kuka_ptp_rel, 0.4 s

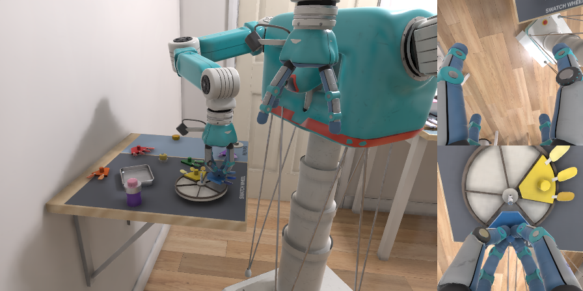R joints 80 17 -80 94 -101 84 72, 364 22 63, -2 0 -100, -94 -35 2, 6, tips 0 -9 123, 9 0 123, 0 11 123, -11 0 123. L joints 79 71 -51 132 -72 99 -10, 323 238 264, -1 0 -100, 0 -100 0, 126, tips 0 73 123, 73 0 123, 0 -73 123, -73 0 123. Torso joints 444. Base. Camera 632 583 383, -40 -84 -38, -91 41 3

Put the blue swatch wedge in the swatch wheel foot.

R: PTP_REL {A1 -1.56, A2 -0.60, A3 -1.27, A4 -1.28, A5 -1.12, A6 -1.45, A7 -0.81}
R: GRIP(0.0)
